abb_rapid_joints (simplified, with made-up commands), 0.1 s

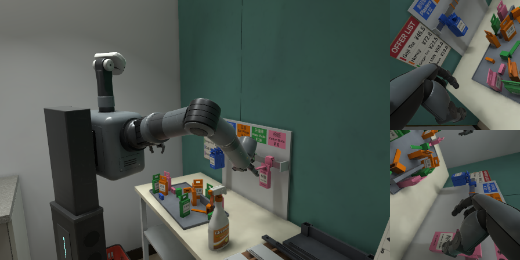R joints 83 119 -119 122 8 11 26, 514 -398 257, 60 -21 -77, 43 90 9, 40, tips 17 7 124, 27 84 125, 6 44 75, -13 40 67. L joints 13 73 -16 124 69 -58 -6, 541 279 231, 13 12 -98, -70 71 -1, 28, tips 17 -16 124, 26 -76 125, 6 -44 75, -13 -40 66. Torso joints 682. Base. Camera -525 -976 667, 74 65 -18, 66 -75 -2
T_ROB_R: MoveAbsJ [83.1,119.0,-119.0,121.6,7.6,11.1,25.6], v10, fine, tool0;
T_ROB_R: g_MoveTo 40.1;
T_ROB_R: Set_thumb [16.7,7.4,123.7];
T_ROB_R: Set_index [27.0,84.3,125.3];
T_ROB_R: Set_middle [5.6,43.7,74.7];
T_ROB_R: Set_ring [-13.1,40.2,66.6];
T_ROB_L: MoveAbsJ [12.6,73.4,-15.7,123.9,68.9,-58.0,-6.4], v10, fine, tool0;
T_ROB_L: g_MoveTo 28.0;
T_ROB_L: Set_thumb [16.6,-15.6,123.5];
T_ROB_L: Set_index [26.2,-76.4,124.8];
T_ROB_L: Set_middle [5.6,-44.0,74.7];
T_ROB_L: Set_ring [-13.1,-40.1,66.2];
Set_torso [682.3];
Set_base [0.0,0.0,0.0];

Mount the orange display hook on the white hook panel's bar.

T_ROB_R: MoveAbsJ [70.9,115.1,-106.9,115.4,-8.7,22.9,45.3], v500, fine, tool0;
T_ROB_R: g_MoveTo 25.5;
T_ROB_R: Set_thumb [16.7,17.4,123.7];
T_ROB_R: Set_index [26.0,73.3,125.3];
T_ROB_R: Set_middle [5.6,44.1,74.5];
T_ROB_R: Set_ring [-13.1,40.1,67.1];
T_ROB_L: MoveAbsJ [13.1,73.3,-16.0,123.6,69.0,-58.2,-6.4], v20, fine, tool0;
T_ROB_L: Set_thumb [16.5,-15.7,123.5];
T_ROB_L: Set_index [26.6,-76.8,124.8];
T_ROB_L: Set_middle [5.6,-44.0,74.8];
T_ROB_L: Set_ring [-13.3,-40.1,66.3];
Set_base [0.1,0.0,0.0];
